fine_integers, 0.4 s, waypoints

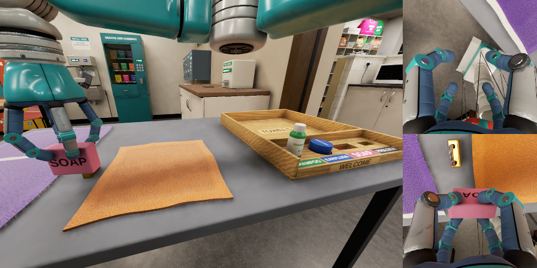R 452 31 96, -1 1 -100, -95 -33 1, 34, tips 0 -23 123, 23 0 123, 0 24 123, -24 0 123. L 367 320 170, 0 0 -100, 95 -31 0, 60, tips 0 37 123, 37 0 123, 0 -36 123, -37 0 123. Base. Camera 158 -48 205, 80 -48 -37, -52 -86 0
45232,3139,9609,25573,-18241,-249,3361,0,-2324,12274,2335,0,12258,0,2377,12267,-2385,0,12269,36712,31997,17036,-25406,-18450,-16,6000,0,3692,12325,3671,0,12338,0,-3649,12300,-3651,0,12308,0,0,0

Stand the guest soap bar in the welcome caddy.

42374,-5162,11274,20821,-23406,-197,1904,0,-1234,11821,794,0,11645,0,843,11642,-859,0,11645,36702,32027,17013,-25407,-18451,-20,5965,0,3757,12320,3673,0,12335,0,-3626,12293,-3628,0,12302,-6,0,0
